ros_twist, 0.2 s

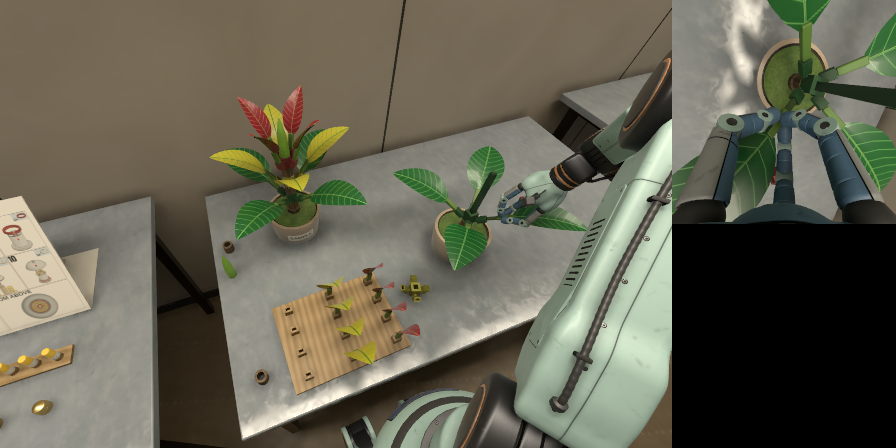R 361 -388 196, 23 30 -93, 95 -26 16, 3, tips 0 -13 146, 3 1 144, -10 7 146. Base. Head -20 53. Camera 41 185 811, 57 -21 -80, -34 -94 0

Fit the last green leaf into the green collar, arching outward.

twist: {linear: {x: 0.003, y: 0.001, z: -0.008}, angular: {x: 0.00, y: 0.00, z: 0.00}}
gripper: {position: 0.000}
thumb: {thumb_x: 0.000, thumb_y: 0.000, thumb_z: 0.000}
index: {index_x: 0.000, index_y: 0.000, index_z: 0.000}
middle: {middle_x: 0.000, middle_y: 0.000, middle_z: 0.000}
cmd_vel: {linear: {x: 0.000, y: 0.000}, angular: {z: 0.00}}
head: {pan: 0.00, tilt: 0.00}
